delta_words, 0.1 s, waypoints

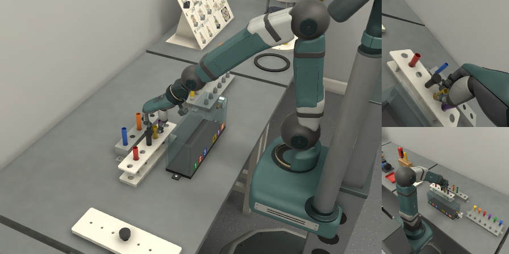R -99 841 1062, -3 100 2, -97 -4 24, 6, tips 15 35 125, 21 56 126, 4 56 125. Base. Camera 938, 1 62 79, 100 -2 0

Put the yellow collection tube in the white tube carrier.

R up 3 tipaway 0 open 5t500497500i500504500m500503500
